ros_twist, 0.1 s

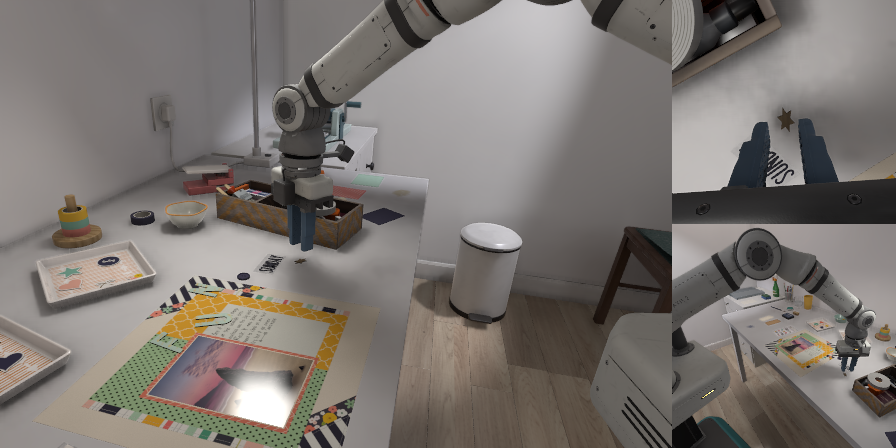R 474 532 780, -1 -1 -100, -77 -63 1, 23. Camera -210 505 1106, 92 -4 -39, -3 -100 4

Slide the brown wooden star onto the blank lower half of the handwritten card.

twist: {linear: {x: 0.000, y: 0.000, z: 0.000}, angular: {x: 0.00, y: 0.00, z: 0.00}}
gripper: {position: 0.023}
